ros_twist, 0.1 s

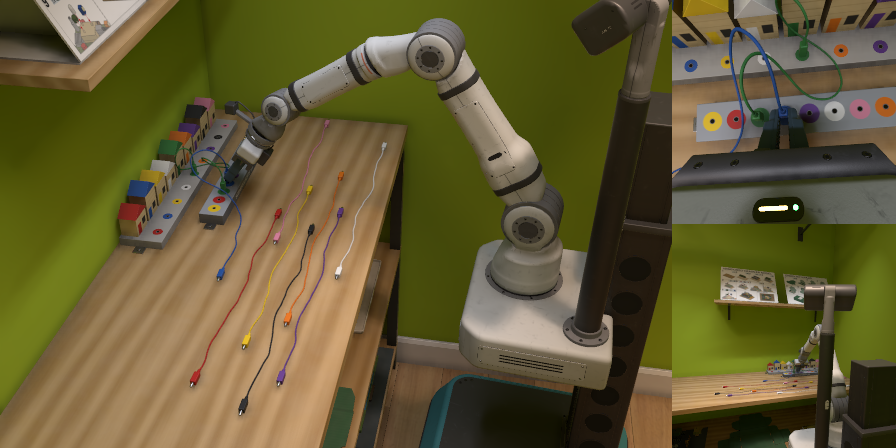R 738 -29 52, 58 4 -82, 7 -100 0, 10. Base. Camera 44 1519 1080, 23 -79 -57, -96 -27 -1

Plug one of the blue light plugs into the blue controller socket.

twist: {linear: {x: 0.002, y: 0.000, z: -0.031}, angular: {x: 0.00, y: 0.00, z: 0.00}}
gripper: {position: 0.000}
cmd_vel: {linear: {x: 0.000, y: 0.000}, angular: {z: 0.00}}
